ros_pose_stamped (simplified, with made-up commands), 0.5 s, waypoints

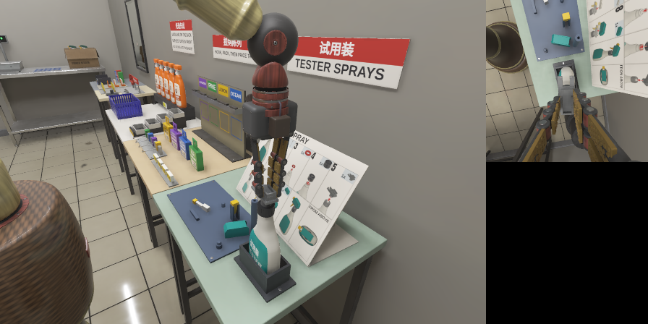R 580 -324 254, 1 0 -100, 99 -14 1, 22. Camera 297 -689 548, 47 76 -46, 85 -53 0
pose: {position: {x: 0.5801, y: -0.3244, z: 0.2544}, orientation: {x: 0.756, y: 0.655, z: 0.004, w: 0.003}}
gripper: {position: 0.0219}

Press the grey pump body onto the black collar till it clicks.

pose: {position: {x: 0.5778, y: -0.3224, z: 0.2394}, orientation: {x: 0.756, y: 0.655, z: 0.003, w: -0.002}}
gripper: {position: 0.0119}
